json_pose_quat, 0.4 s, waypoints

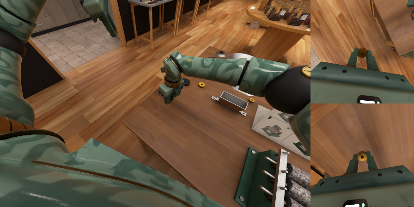R 477 93 889, 0 0 -100, 87 -50 0, 25. L 524 378 1149, 35 -1 -94, -81 -50 -30, 25. Base. Camera 150 29 1320, 53 23 -82, 40 -92 0
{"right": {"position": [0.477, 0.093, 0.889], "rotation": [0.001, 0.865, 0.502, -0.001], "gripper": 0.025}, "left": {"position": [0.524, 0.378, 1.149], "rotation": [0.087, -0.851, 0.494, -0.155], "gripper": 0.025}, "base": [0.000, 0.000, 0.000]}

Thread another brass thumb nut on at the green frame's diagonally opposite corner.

{"right": {"position": [0.477, 0.093, 0.952], "rotation": [0.001, 0.865, 0.502, -0.002], "gripper": 0.015}, "left": {"position": [0.523, 0.378, 1.149], "gripper": 0.000}}
